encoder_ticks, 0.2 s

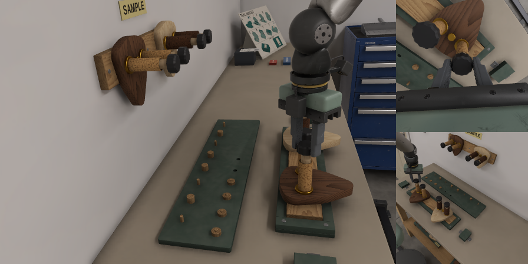R joints -1 13 22 126 -7 43 160, 400 142 156, 0 0 -100, -74 67 0, 37. Torso joints 585. Base. Camera 430 763 482, 27 -87 -42, -96 -26 -9
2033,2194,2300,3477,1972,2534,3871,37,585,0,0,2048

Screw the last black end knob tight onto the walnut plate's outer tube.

2039,2193,2304,3478,1971,2534,3838,28,585,0,0,2048
